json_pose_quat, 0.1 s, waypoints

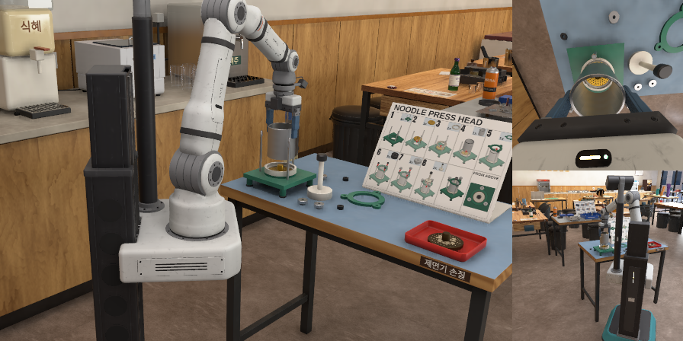R 333 367 185, 0 0 -100, 67 -74 0, 90. Base. Camera 49 -1415 656, 11 94 -32, 99 -11 3
{"arm": {"position": [0.333, 0.367, 0.185], "rotation": [0.000, 0.933, 0.359, 0.000], "gripper": 0.090}, "base": [0.000, 0.000, 0.000]}

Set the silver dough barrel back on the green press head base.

{"arm": {"position": [0.333, 0.367, 0.169], "rotation": [0.001, 0.933, 0.360, -0.004], "gripper": 0.080}}
